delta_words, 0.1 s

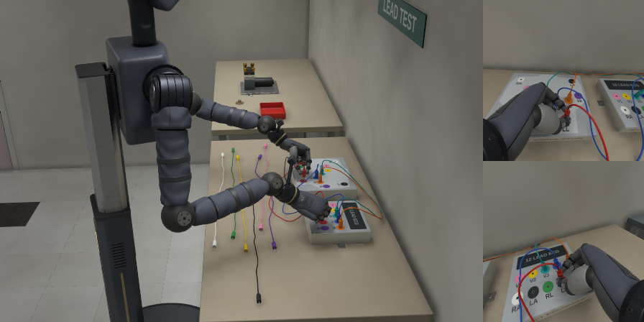R 238 923 1540, 38 75 54, 83 -1 -56, 1, tips 13 35 124, 16 59 125, 7 44 64, -10 42 57, -22 41 52. L 207 924 1840, 15 76 -63, -96 -4 -27, 1, tips 13 -35 124, 16 -58 126, 7 -44 65, -10 -43 58, -22 -41 52. Base. Camera 1008, -1 43 90, 100 2 0

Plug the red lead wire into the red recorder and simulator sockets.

R down 5 tipaway 0 close 1t501504499i501496499m500500502r500500501l500500501 L down 6 away 1 tipaway 0 close 1t501495499i501505499m500500501r500501502l501500500
